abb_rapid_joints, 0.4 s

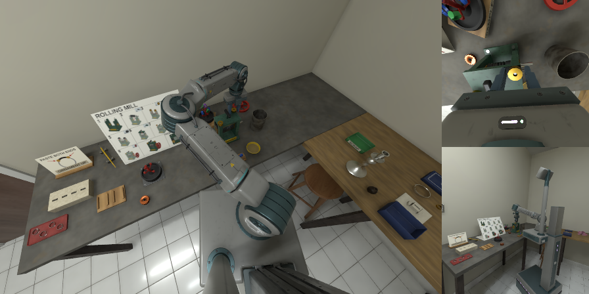R joints -49 71 -84 97 72 82 117, 594 25 978, 0 0 -100, 29 -96 0, 39. Torso joints 569. Base. Camera -8 145 1566, 53 -4 -85, -8 -100 0
MoveAbsJ [-49.2,71.2,-84.0,97.1,71.9,82.0,117.2], vmax, fine, tool0;
g_MoveTo 38.9;
Set_torso [569.2];
Set_base [0.0,0.0,0.0];

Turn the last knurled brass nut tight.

MoveAbsJ [-48.3,66.1,-78.9,97.0,67.0,77.0,65.4], vmax, fine, tool0;
Set_torso [567.6];
